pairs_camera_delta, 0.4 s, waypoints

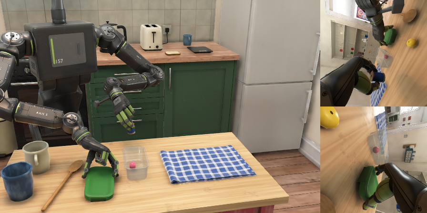R -218 247 1125, 7 95 -32, 99 -4 10, 96, tips 13 -10 123, 23 106 124, 4 97 126, -10 43 56, -22 42 51. L -123 83 1315, 60 80 5, 6 -10 99, 24, tips 15 -27 124, 24 -67 125, 6 -65 125, -10 -42 56, -22 -42 51. Camera 674, 0 -93 -37

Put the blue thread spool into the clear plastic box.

R: position x=-2 y=-26 z=-6 rotation rx=+5.7 ry=-0.3 rz=+0.8 thumb thumb_x=+0 thumb_y=-2 thumb_z=-1 index index_x=+0 index_y=+2 index_z=-1 middle middle_x=+1 middle_y=+8 middle_z=+0 ring ring_x=+0 ring_y=-1 ring_z=+2 little little_x=+0 little_y=+0 little_z=+2 | L: position x=+16 y=+32 z=-80 rotation rx=+1.6 ry=-2.7 rz=+1.6 grip=-15 thumb thumb_x=+2 thumb_y=-13 thumb_z=-3 index index_x=-1 index_y=+9 index_z=-2 middle middle_x=+0 middle_y=+4 middle_z=-2 ring ring_x=+0 ring_y=+0 ring_z=+0 little little_x=+1 little_y=+0 little_z=+0
